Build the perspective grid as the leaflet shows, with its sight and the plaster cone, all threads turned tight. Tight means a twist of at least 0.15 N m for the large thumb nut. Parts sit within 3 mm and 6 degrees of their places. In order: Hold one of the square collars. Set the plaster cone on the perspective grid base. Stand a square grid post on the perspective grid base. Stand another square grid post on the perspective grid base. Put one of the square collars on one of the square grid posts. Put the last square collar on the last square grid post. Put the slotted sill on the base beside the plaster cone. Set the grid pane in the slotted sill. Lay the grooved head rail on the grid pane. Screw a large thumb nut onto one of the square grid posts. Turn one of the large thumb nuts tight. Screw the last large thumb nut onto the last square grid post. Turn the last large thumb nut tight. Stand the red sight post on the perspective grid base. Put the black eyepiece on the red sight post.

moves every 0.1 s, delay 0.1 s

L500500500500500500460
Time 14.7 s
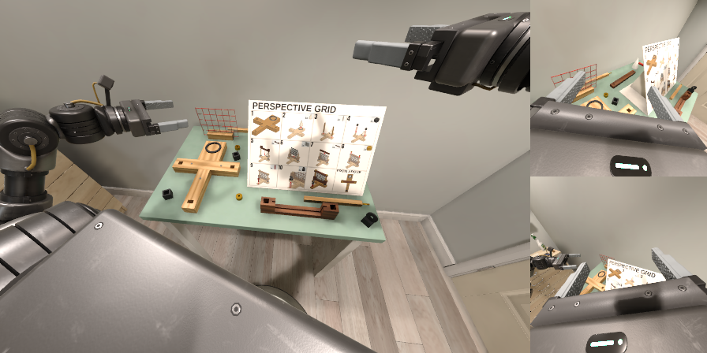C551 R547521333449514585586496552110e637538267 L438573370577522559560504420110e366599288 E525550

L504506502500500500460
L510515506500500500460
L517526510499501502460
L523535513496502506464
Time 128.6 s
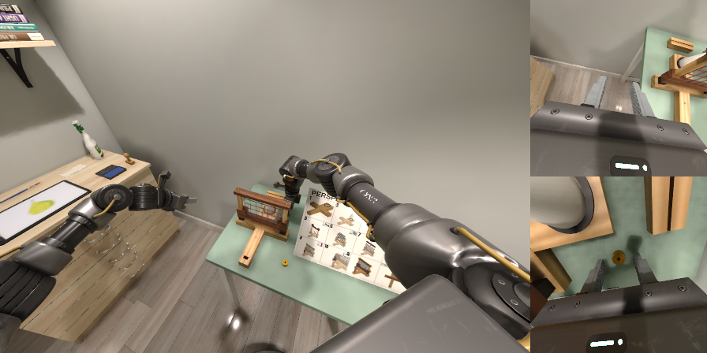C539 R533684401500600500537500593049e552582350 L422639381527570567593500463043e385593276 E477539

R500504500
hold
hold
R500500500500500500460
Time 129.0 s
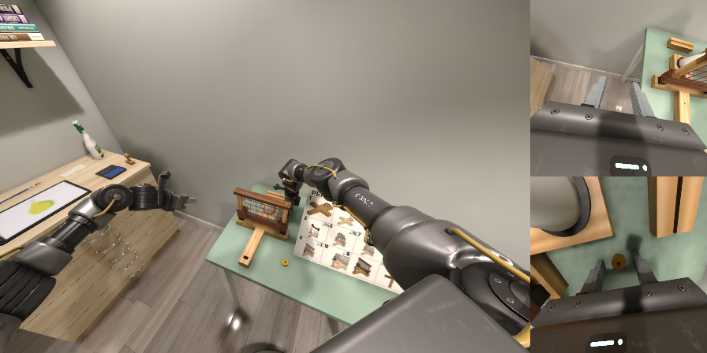C539 R532686401500600500537500593049e550585349 L422639381527570567593500463043e385593276 E477539

R500500500500500500460
R500500500500500500460
R500499500500500500460
R500500500500500500469
hold
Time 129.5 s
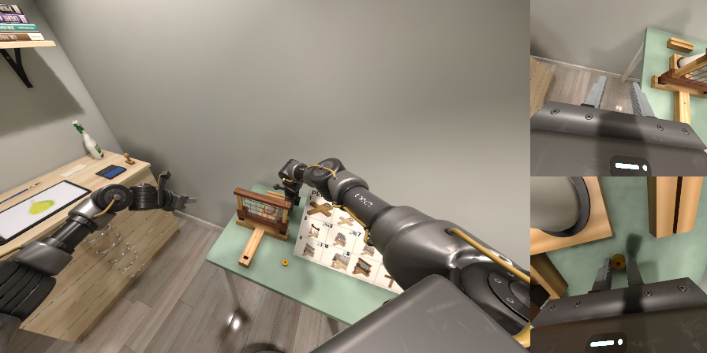C539 R533686401500600500537500593022e550585349 L422639381527570567593500463043e385593276 E477539

R500496500
R500490500
R500482500
R501478499
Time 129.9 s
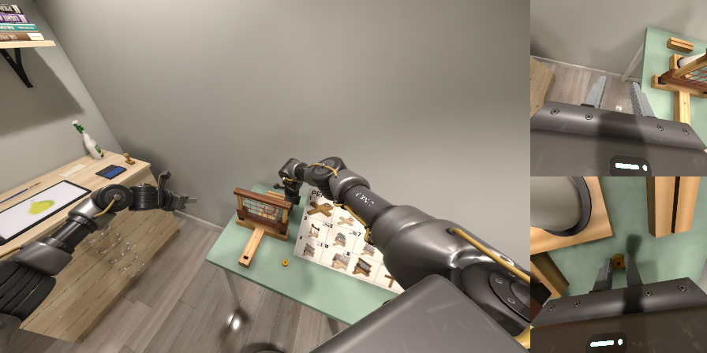C539 R532685401500600500537500593021e551583350 L422639381527570567593500463043e385593276 E477539

R500477499
R501482499
R500489500
R500496500
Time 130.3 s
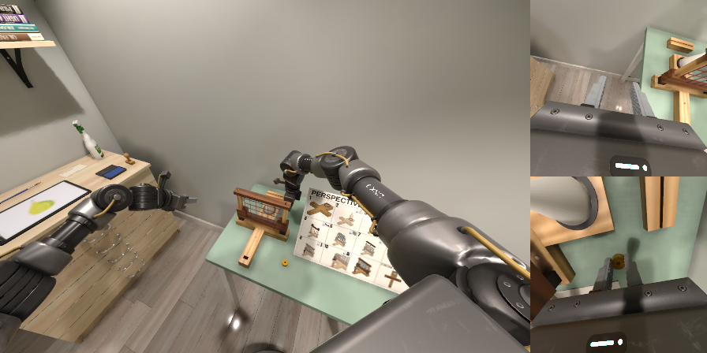C539 R532676401500600500537500593021e556576352 L422639381527570567593500463043e385593276 E477539

hold
hold
hold
R498487500500497500500
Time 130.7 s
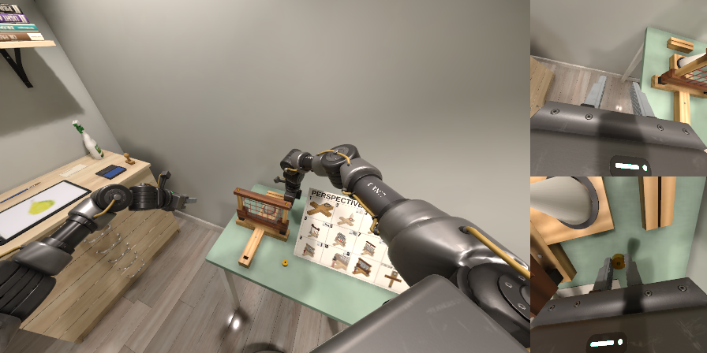C539 R533675401500600500537500593021e557575352 L422639381527570567593500463043e385593276 E477539

R496473499500494500500
R492460498500492500500
R488454496500492500500
R483449496500491500500
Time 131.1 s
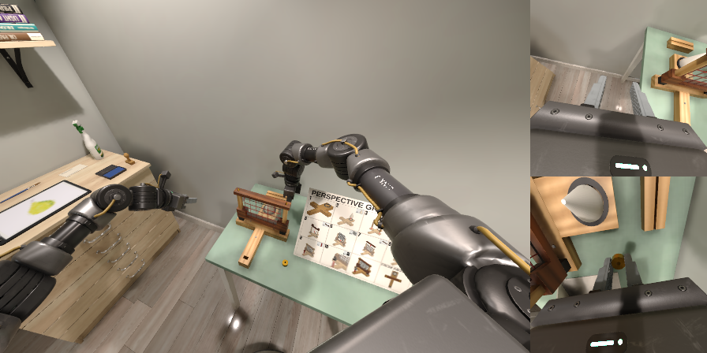C539 R530663400500600501529500596021e560568353 L422639381527570567593500463043e385593276 E477539

R479451494499492500500
R474453493499492500500
R470456493500492500500e482468498
R466458492500492500500
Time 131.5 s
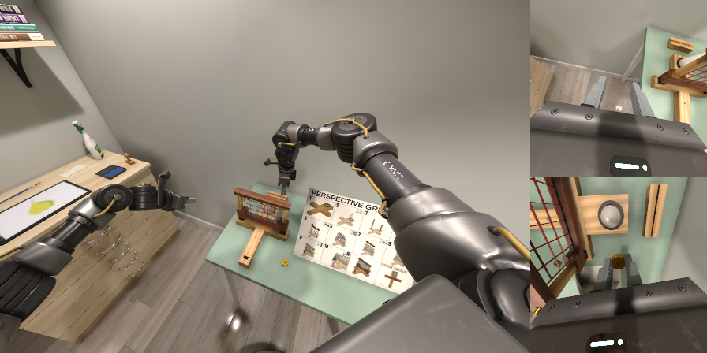C539 R521643398500600500517500599021e559554354 L422639381527570567593500463043e385593276 E477539

R465461491500492499500
R461464490500492500500
R459467490500492500500
R457471490499491500500e461479490
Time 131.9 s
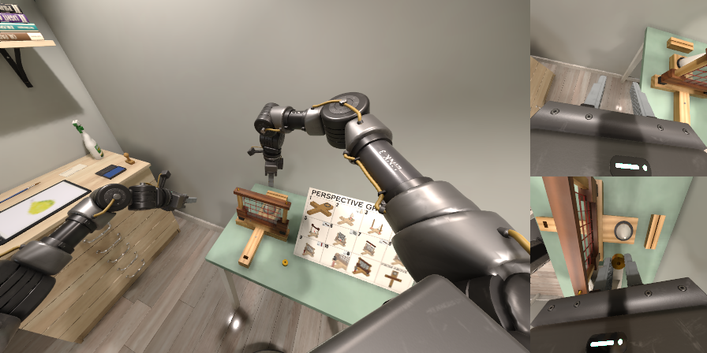C539 R506627394500600501505499600021e549542352 L422639381527570567593500463043e385592276 E477539

R455473490500490500500e456481488
R452478489500489500500e454486485
R452483488500489500500
R456491489500493500500
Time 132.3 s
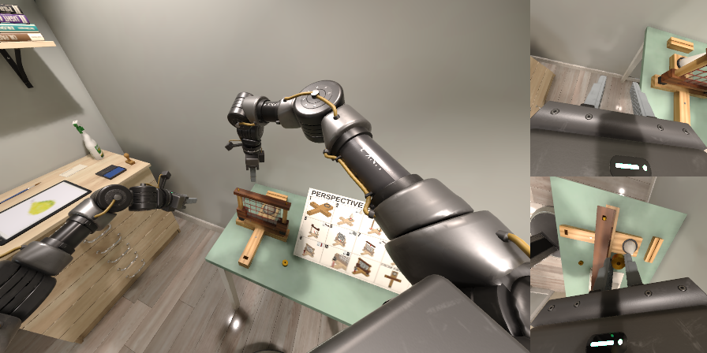C539 R487618390500600500491500600021e532536347 L422640381527570567593500463043e385593276 E477539

R462501491500497500500
R477511494
R490514498
R499511500
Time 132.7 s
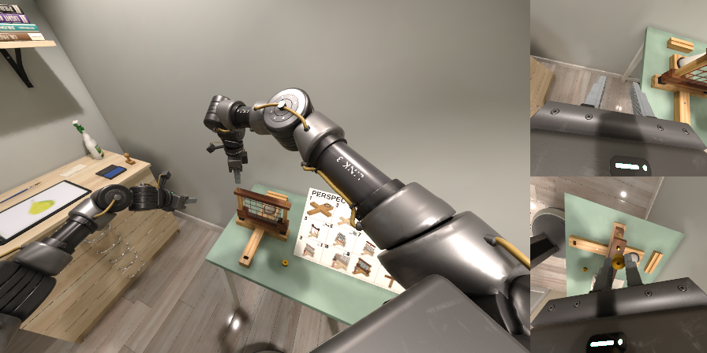C539 R474619387501600500486500599021e516538341 L422640381527570567593500463043e386593276 E477539

hold
hold
hold
hold
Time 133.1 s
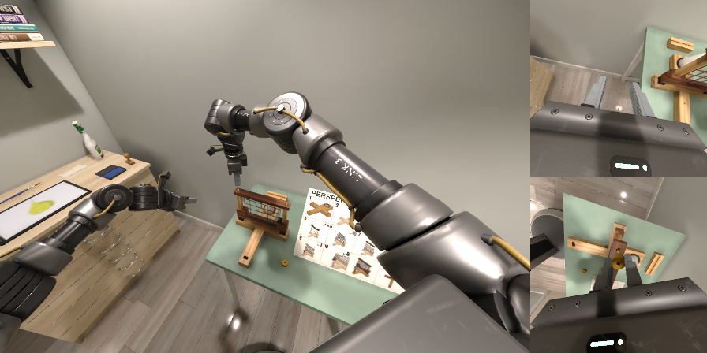C539 R473621386500600500486500599021e515540341 L422639381527570567593500463043e385593276 E477539

hold
hold
R500510500
R500519500
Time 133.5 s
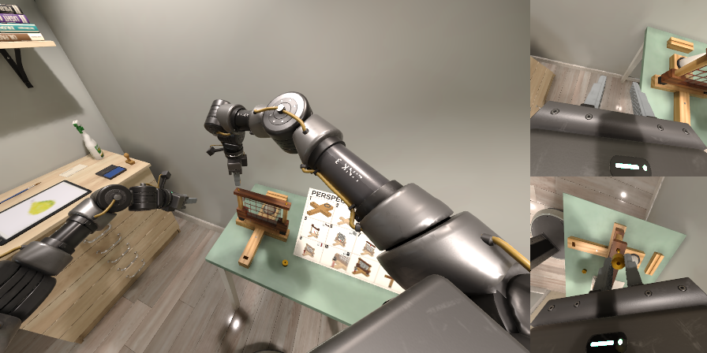C539 R473621387500600500486500599021e516540341 L422639381527570567593500463043e385593276 E477539

R500520499
R500514500
R500510500500499500500
R500507500
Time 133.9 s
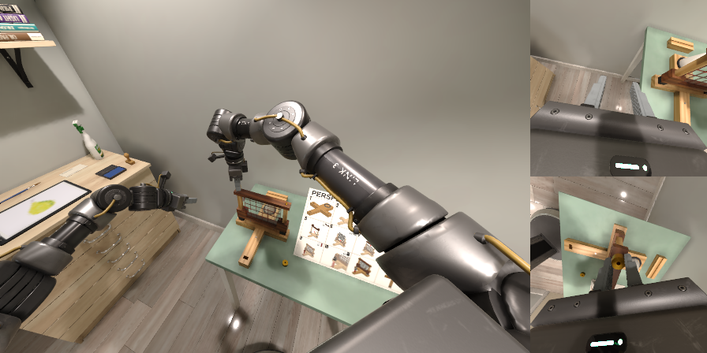C539 R473629386500600500486500599021e516544342 L422640381527570567593500463043e385593276 E477539

R500503500
hold
hold
R500501499500508500500
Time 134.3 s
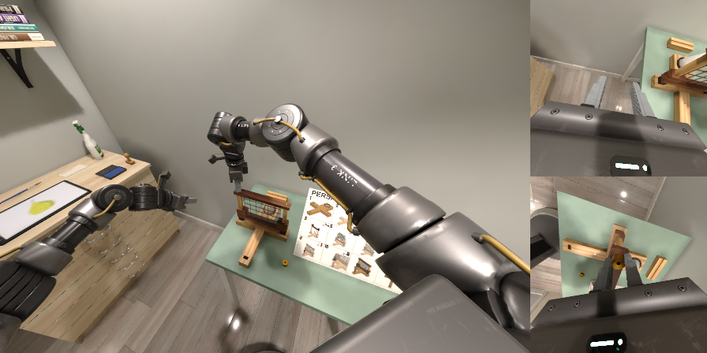C539 R473630387500600500485500599021e515546342 L422639381527570567593500463043e385593276 E477539

R501502500500519500500
R501502500500534500500
R500501500501546500500
R500501500501552499500e499503501
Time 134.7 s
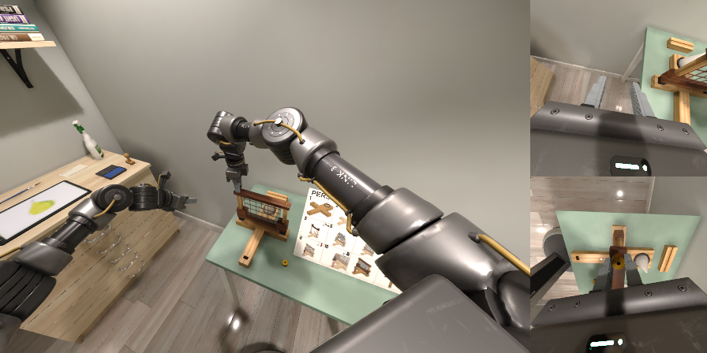C539 R473630387500600500512500599021e515548342 L422639381527570567593500463043e385593276 E477539

R500501500500553500500e500499499
R501501500501553500500e501500499
R500501500501554499500e499501501
R501501501500555500500e500499499
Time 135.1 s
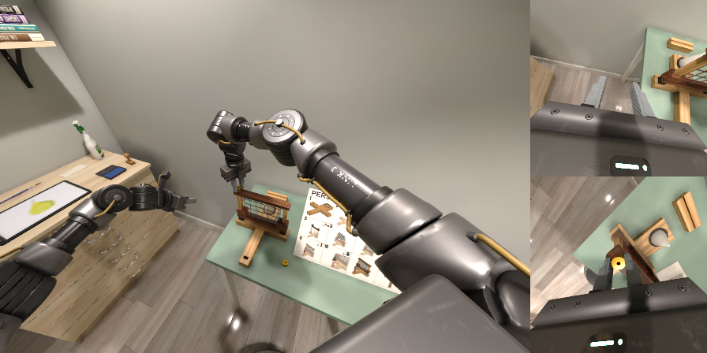C539 R473631386500600500582500557021e515549342 L422640381527570567593500463043e385593276 E477539

R501501500500553500500
R500501500500554499500e498500500
R500501500500554499500
R501501500501554499500e499501500
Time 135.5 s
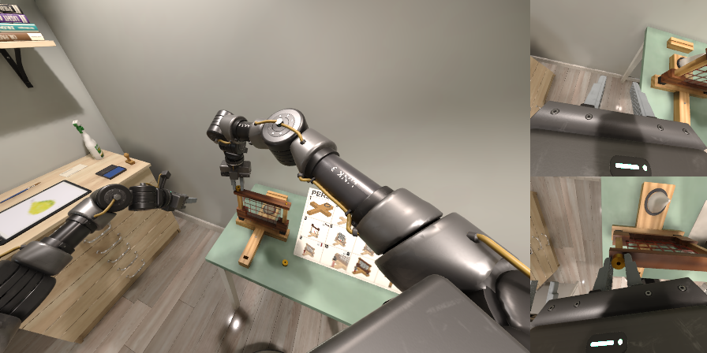C539 R473630387500600500599500483021e515548342 L422639381527570567593500463043e385593276 E477539

R501501500501554499500e500499500
R501501500500555500500e501499500
R501501500500554500500e500498499
R501501500500553500500
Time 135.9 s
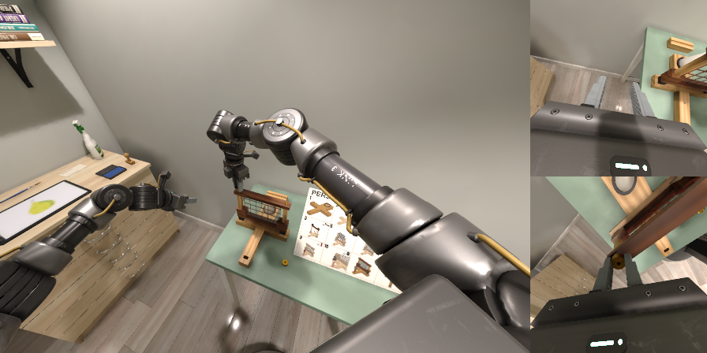C539 R473630387500600500558500419021e515548342 L422639381527570567593500463043e385593276 E477539

R500501500500554499500e497501500
R500501500500554499500e498498500
R500501500500554500500
R501500500500553500500e500501500
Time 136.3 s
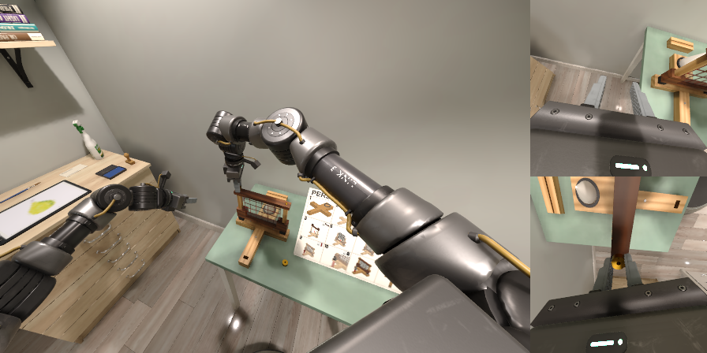C539 R473630387500600500486500401021e515548342 L422639381527570567593500463043e385593276 E477539

R501500500500555500500e500500500
R500500499500554500500e500501500
R500500499500554500500e500501500
R500500500500554500500e498501498
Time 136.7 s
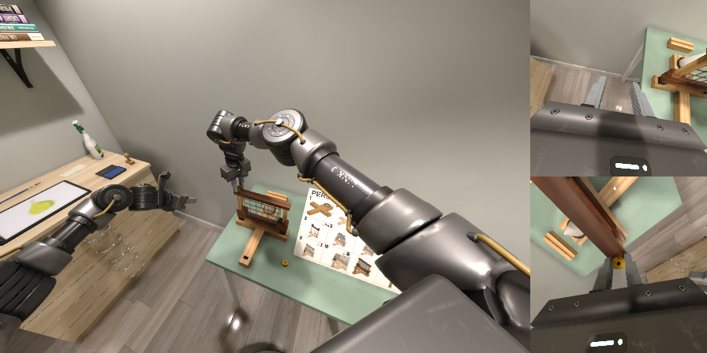C539 R473630387500600500420500439021e515548342 L422639381527570567593500463043e385593276 E477539

R500500500500554500500
R500500500500554500500e496507498
R500500500500550500500
R500500500500532500500
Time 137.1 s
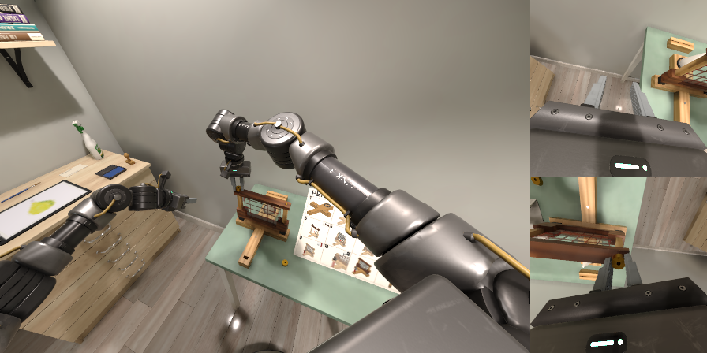C539 R473630387500600500401500512021e514550342 L422639381527570567593500463043e385593276 E477539

R501500499500513500500
hold
hold
hold
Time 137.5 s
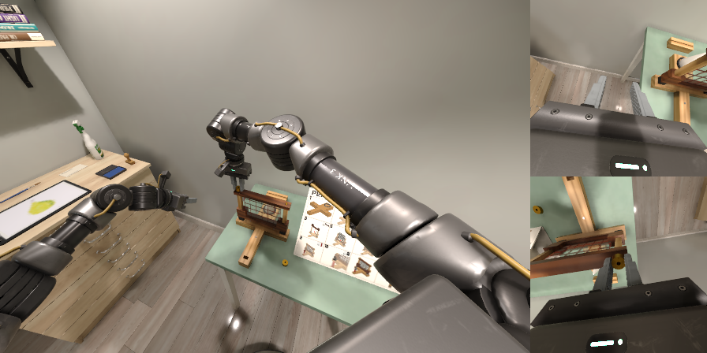C539 R473630387500600500405500531021e514551342 L422639381527570567593500463043e385593276 E477539

R500500500500500499510
hold
hold
hold
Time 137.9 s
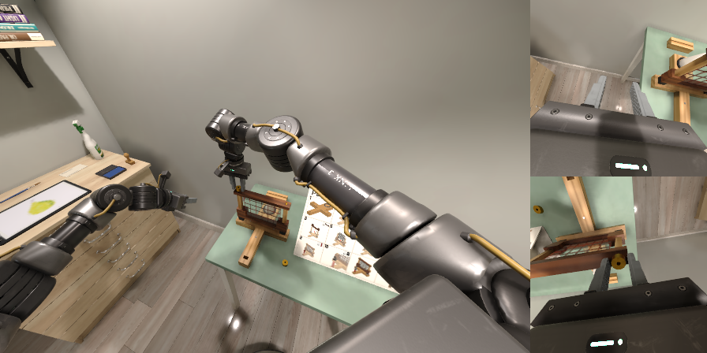C539 R473630387501600500405501531031e512552341 L422639381527570567593500463043e385593276 E477539

R500500499500495500500
R500500500500488500500
R500500500500474500500
R500500500500458500500
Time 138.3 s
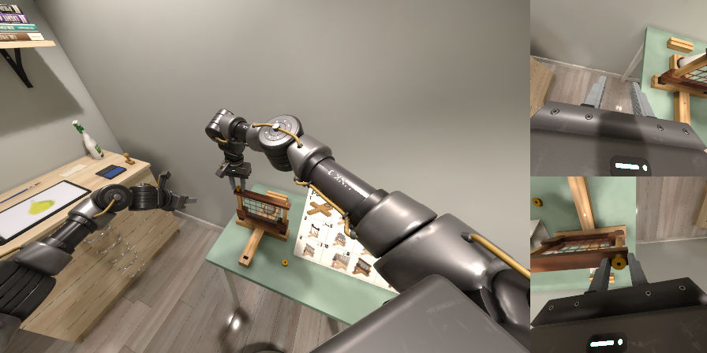C539 R473630387501600500402501520031e512551341 L422639381527570567593500463043e385593276 E477539

R500500500500448500500
R501499500500445500500e507485502
R500499500499443500500
R501499500499443500500
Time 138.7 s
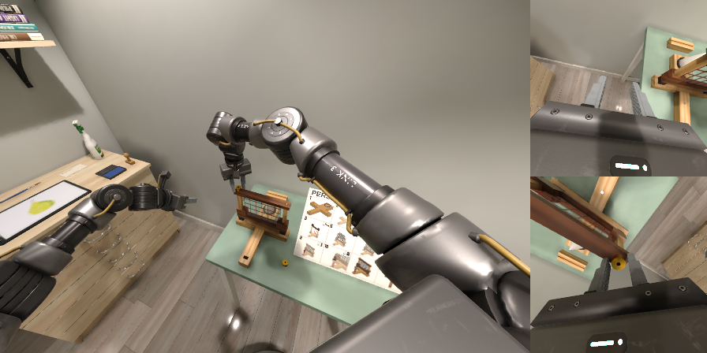C539 R473630387501600500414501449031e515547342 L422639381527570567593500463043e385593276 E477539

R500500499500443500500e503495501
R500500500500444500500e502499501
R500501500499444500500
R500500500499444500500e500499500
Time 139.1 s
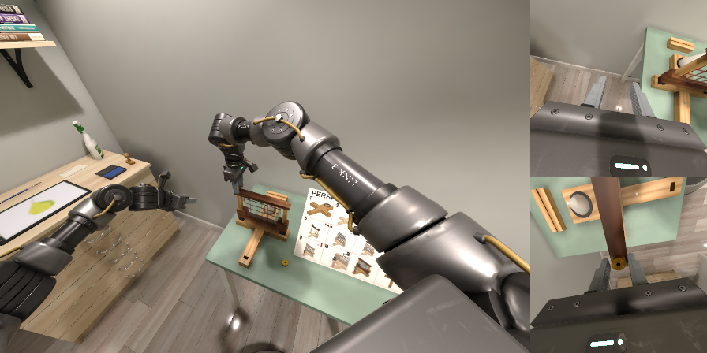C539 R473630387501600500479500402031e516544342 L422639381527570567593500463043e385593276 E477539

R500499500500444500500e501501501
R500500499500443500500e501502501
R500500500500444500500e500500500
R500500500500443500500e500501500
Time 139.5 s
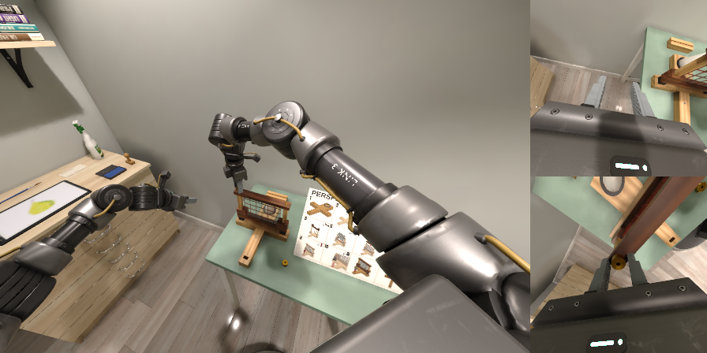C539 R473630386501600500557500417031e516544342 L422639381527570567593500463043e385593276 E477539

R500499500500443500500e500501500
R500500500499444500500
R500500500500443500500e499499499
R500500500500444500500e500500500
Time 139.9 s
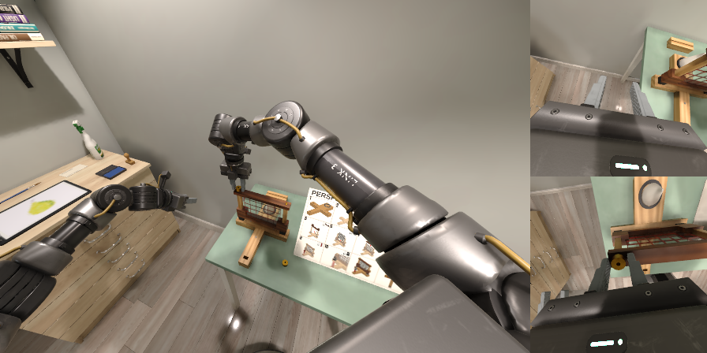C539 R473631387501600500599499484031e515544342 L422639381527570567593500463043e385593276 E477539

R501500500500443500500e500502500
R501499500500443500500e499501499
R500500500500444500500e500501500
R500500499499444500500e500500500
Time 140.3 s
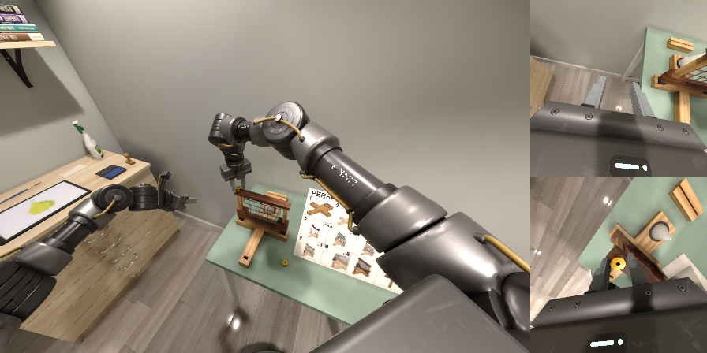C539 R473631387501600500579499561031e515545342 L422640381527570567593500463043e385593276 E477539

R500500499499443500500e500500500
R500499500500443500500e501497500
R500500500500444500500e502498501
R500500500500443500500e500500500
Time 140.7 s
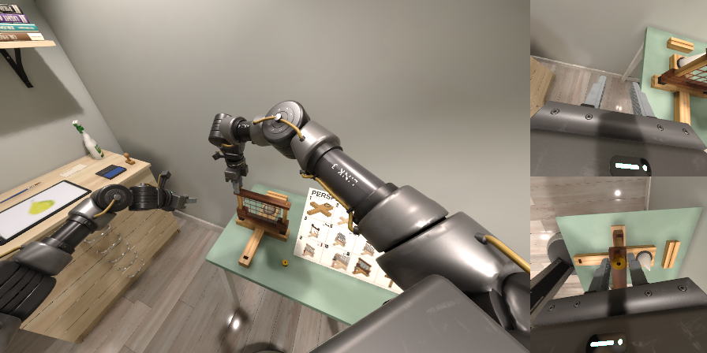C539 R473630387501600500510500599031e516544342 L422639381527570567593500463043e385593276 E477539

R500500500499443500500e501500501
R500500500499443500500
R500500500500443500500
R500499499500443500500
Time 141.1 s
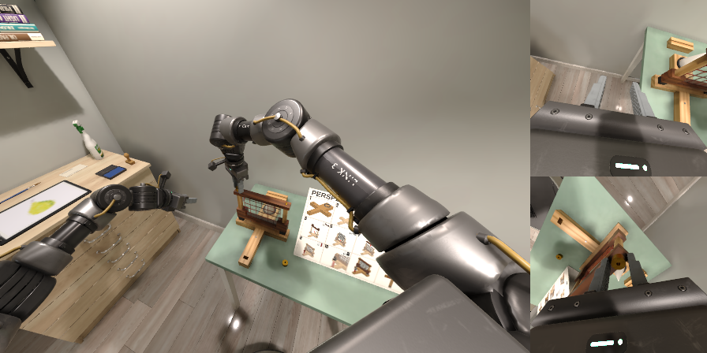C539 R473631387500600500434500575031e516543342 L422639381527570567593500463043e385593276 E477539

R500499499500456500500
R500499500500477500500
hold
hold
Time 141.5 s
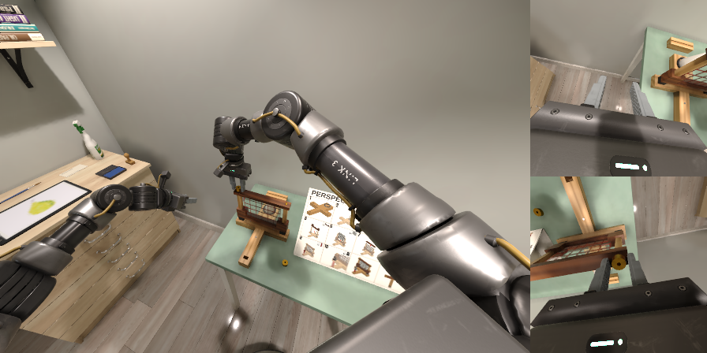C539 R473630387500600500406500533031e516539341 L422639381527570567593500463043e385593276 E477539

hold
R501500500500501500469
hold
hold
hold
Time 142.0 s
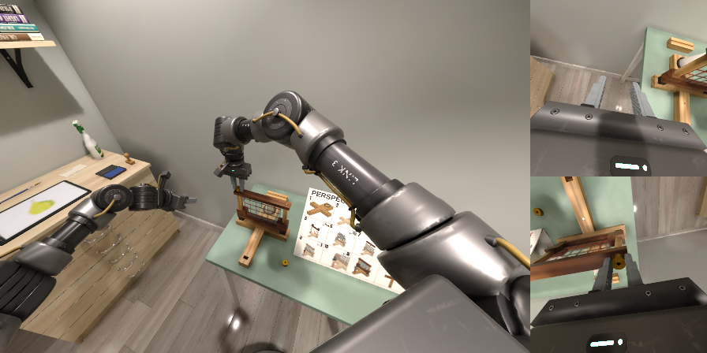C539 R473630387500600500406500534022e516539341 L422639381527570567593500463043e385593276 E477539

R500500500500501500500
R500500500500508500500
R500501499500518500500
R500501500500534500500
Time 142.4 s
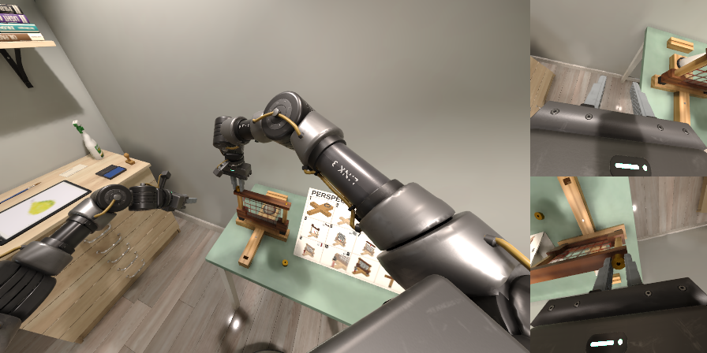C539 R473630387501600500409500541021e516539341 L422639381527570567593500463043e385593276 E477539

R500501500500547500500
R500501500500555500500e500516503
R500501500501557500500
R500501500501556500500
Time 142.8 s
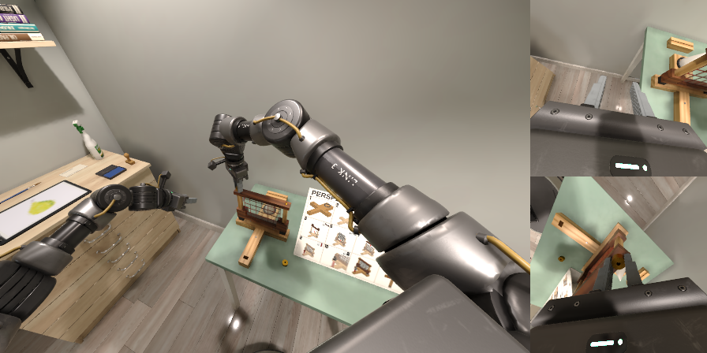C539 R473630387500600500455500589021e516543342 L422639381527570567593500463043e385593276 E477539

R500501500501557500500
R500501500501556500500
R500501500501557500500e499506500
R500501501500557500500e499500500
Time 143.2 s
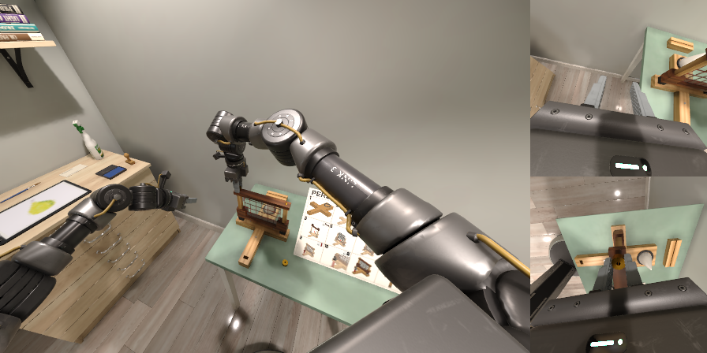C539 R473630386500600500533500594021e515548342 L422639381527570567593500463043e385593276 E477539

R500501501501556500500e501497500
R500501500501556499500e500499501
R500500500501556499500e500499501
R501500501500557500500
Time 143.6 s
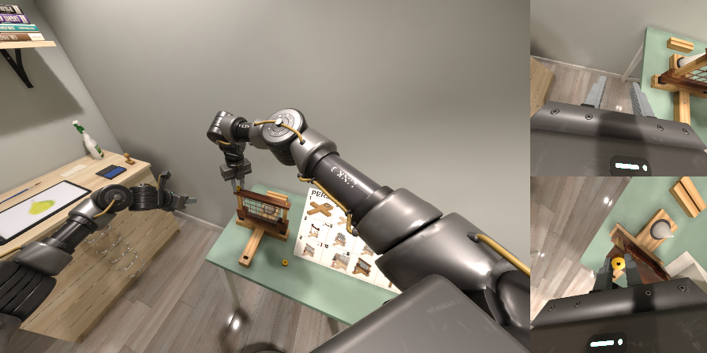C539 R473630387500600500591500541021e515548342 L422639381527570567593500463043e385593276 E477539

R501500501500556500500e500501500
R501500500501556499500e499498499
R500500499501556499500e499499499
R501500500500556499500e498500500
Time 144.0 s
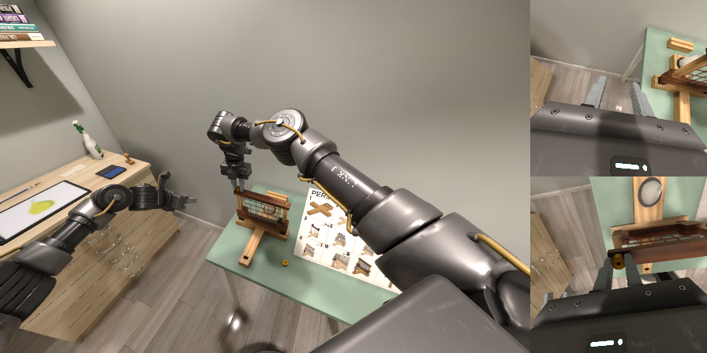C539 R473631387500600500592500462021e515548342 L422639381527570567593500463043e385593276 E477539

R501500500500557499500e497500499
R501500500500557499500e497501499
R501500499500556499500e498500499
R501500499500556499500e499500501
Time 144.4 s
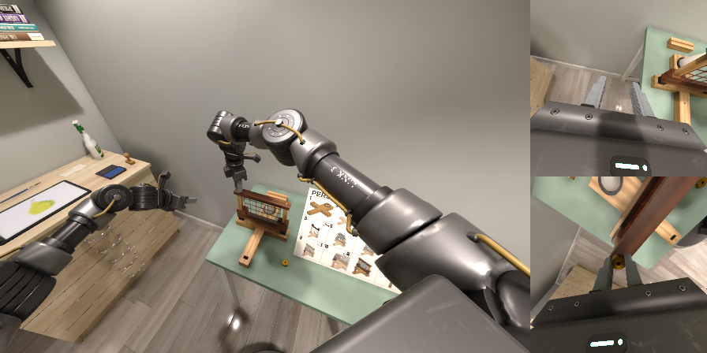C539 R473630387500600500536500407021e515548342 L422639381527570567593500463043e385593276 E477539

R501500499500556499500e498501500
R501500500500557500500e499500498
R500500500500557499500e498501500
R500500499500556499500e497500499
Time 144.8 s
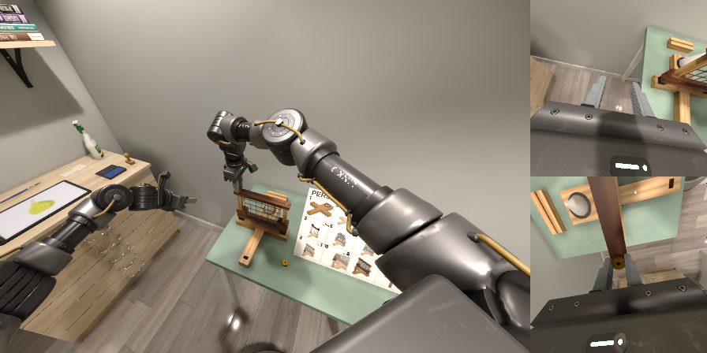C539 R473630387500600500457500410021e515548342 L422639381527570567593500463043e385593276 E477539

R500500499500556499500e498501501
R501500500500557500500e500500500
R501500499500557500500
R501500499501556500500
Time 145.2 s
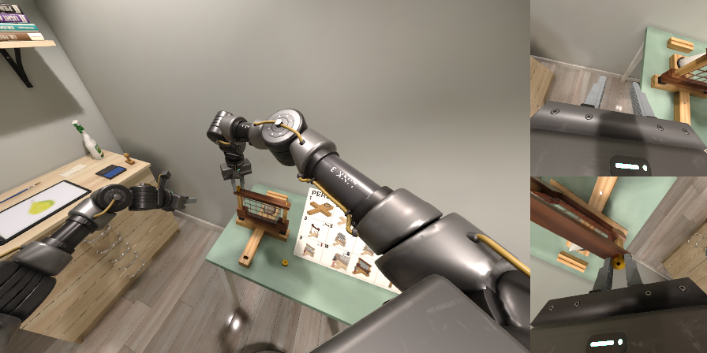C539 R473630387500600500405500469021e515548342 L422639381527570567593500463043e385593276 E477539

R500500500500553499500
R500500500500534500500
R500500499
R501500499500502500500
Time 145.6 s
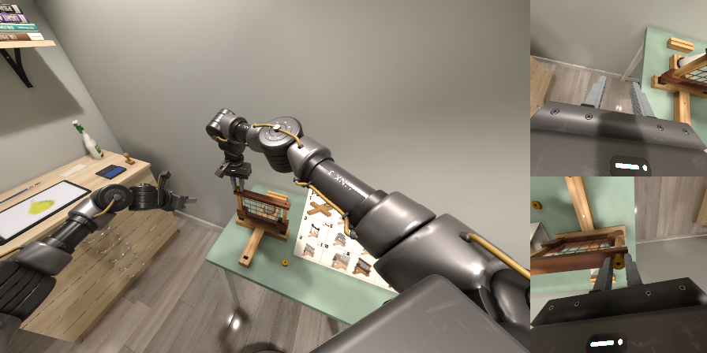C539 R473631387500600500404500528021e513552341 L422639381527570567593500463043e385593276 E477539

R501500500
hold
hold
R500500499500500499510
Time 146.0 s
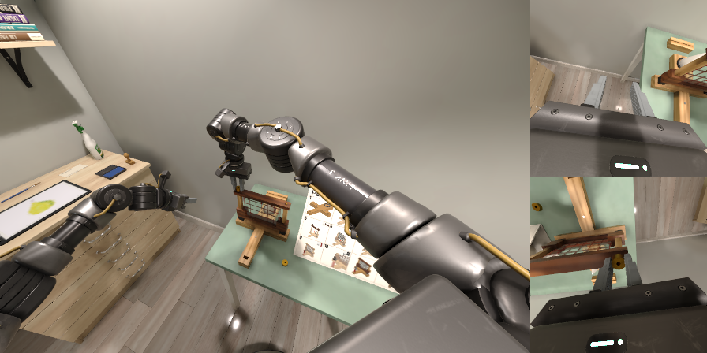C539 R473631387500600500404500529021e513552341 L422639381527570567593500463043e385593276 E477539

hold
R501500500
hold
hold
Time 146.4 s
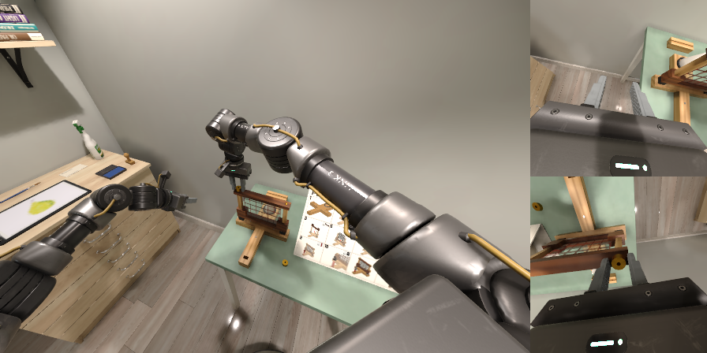C539 R473631387501600500404501529031e512552341 L422639381527570567593500463043e385593276 E477539

hold
R500499499500495500500
R500499499500488500500e506493504
R500500500500474500500
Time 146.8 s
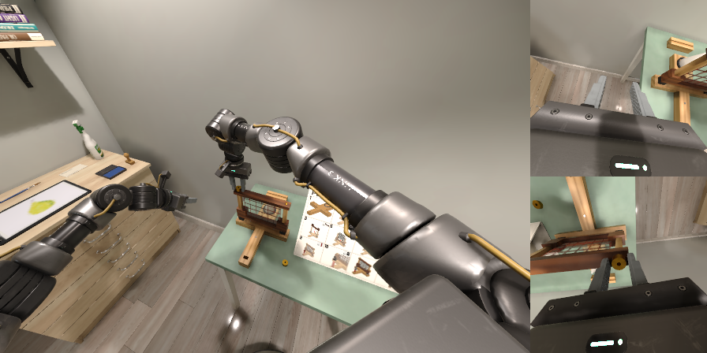C539 R473631386501600500404501527031e512552341 L422639381527570567593500463043e385593276 E477539

R501500500500458500500
R500500500500448500500
R500499500500444500500
R500500500499443500500
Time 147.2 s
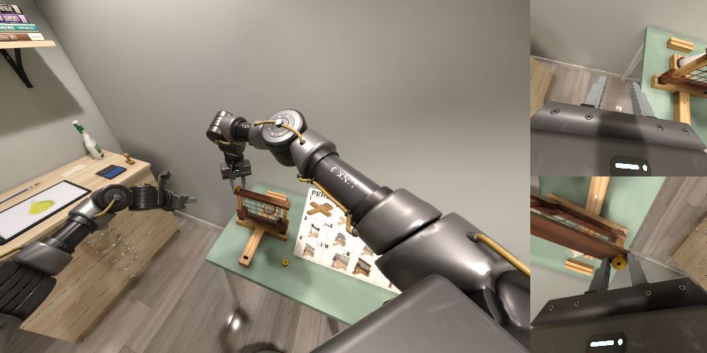C539 R473631387501600501407501464031e515549342 L422639381527570567593500463043e385593276 E477539

R500500500499443500500
R500500500500444500500
R500500499500444500500e501497500
R500499500500444500500
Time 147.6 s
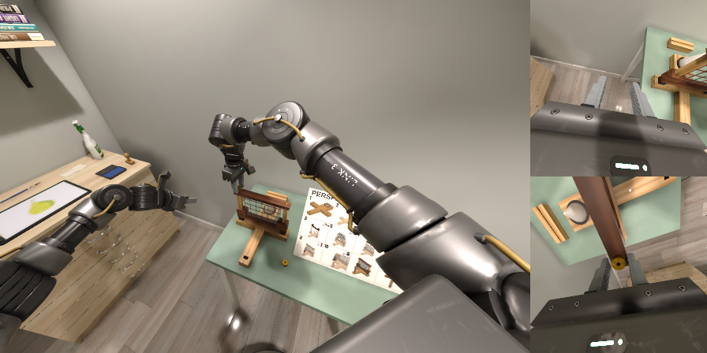C539 R473631387501600500462501407031e516544342 L422639381527570567593500463043e385593276 E477539

R500500500499444500500e499502500
R500499500500444500500e500502500
R500501499500444500500e500503500
R501500500500443500500e501499500
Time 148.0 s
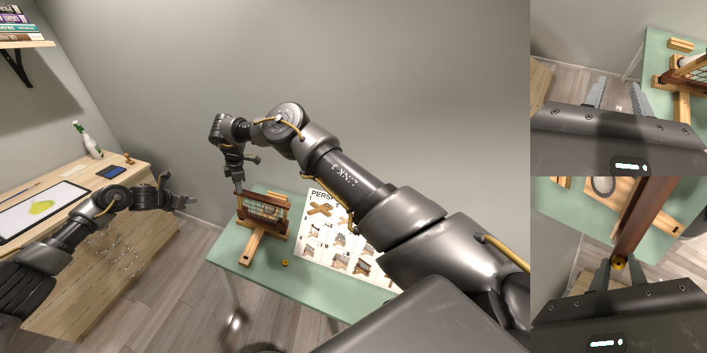C539 R473631386500600500541500409031e516545342 L422639381527570567593500463043e385593276 E477539

R501500500500444500500e499501499
R500499500500443500500
R500500500500443500500e499498499
R500499500500443500500e500500500
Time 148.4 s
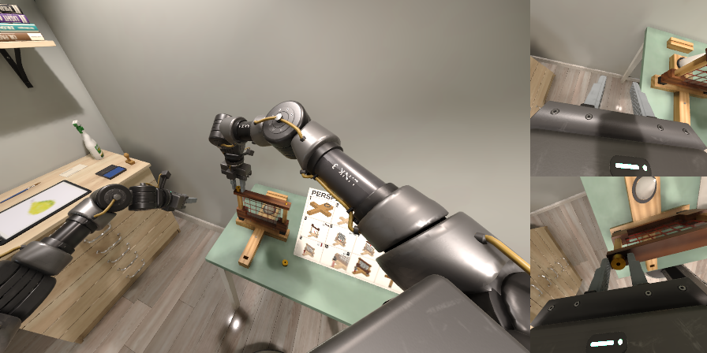C539 R473631387500600500595500467031e516544342 L422639381527570567593500463043e385593276 E477539

R500500499500443500500e500502500
R500500500500444500500e500501500
R500500500499444500500e498500499
R500500500500443500500e499499499
